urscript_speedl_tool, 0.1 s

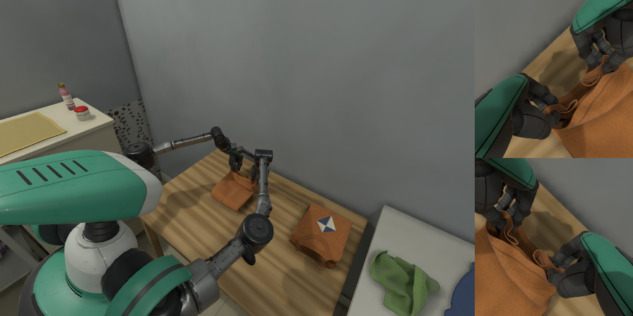R 94 752 767, -24 96 -15, 36 23 91, 0, tips 16 48 120, 18 61 126, 3 58 124, -13 53 122, -28 56 109. L 4 751 837, -7 96 -27, -78 -22 -58, 0, tips 15 -49 120, 21 -59 126, 3 -57 124, -13 -53 122, -27 -55 110. Base. Camera 812, 2 63 78, 100 -3 0

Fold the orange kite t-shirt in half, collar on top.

speedl(in_tool([-0.014, 0.019, 0.026, -0.23, 0.06, -0.06]), a=5) # right
rq_move(255) # right
set_thumb([0.000, 0.000, 0.000]) # right
set_index([0.000, 0.000, 0.000]) # right
set_middle([0.000, 0.000, 0.000]) # right
set_ring([0.000, 0.000, 0.000]) # right
set_little([0.000, 0.000, 0.000]) # right
speedl(in_tool([-0.015, -0.029, 0.023, 0.24, 0.06, 0.06]), a=5) # left
rq_move(255) # left
set_thumb([0.000, 0.000, 0.000]) # left
set_index([0.000, 0.000, 0.000]) # left
set_middle([0.000, 0.000, 0.000]) # left
set_ring([0.000, 0.000, 0.000]) # left
set_little([0.000, 0.000, 0.000]) # left
set_base([0.000, 0.000, 0.00])
